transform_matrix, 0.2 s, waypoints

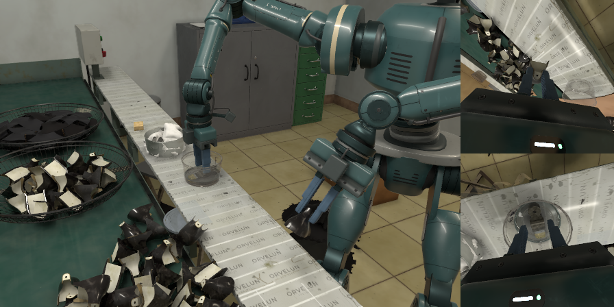R 264 -509 794, -3 3 -100, 58 82 1, 41. L 506 -145 896, 33 -38 -86, 17 92 -34, 19. Camera 1084 -10 1278, -81 -41 -42, -45 89 1
right matrix: -0.816 0.578 -0.029 0.264 0.577 0.816 0.032 -0.509 0.042 0.010 -0.999 0.794; gripper: 0.041
left matrix: -0.928 0.173 0.330 0.506 0.038 0.925 -0.378 -0.145 -0.371 -0.338 -0.865 0.896; gripper: 0.019

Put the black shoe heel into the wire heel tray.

right matrix: -0.811 0.585 -0.029 0.264 0.584 0.811 0.033 -0.507 0.042 0.010 -0.999 0.832
left matrix: -0.884 0.276 0.377 0.485 0.102 0.902 -0.420 -0.159 -0.456 -0.332 -0.826 0.898; gripper: 0.000
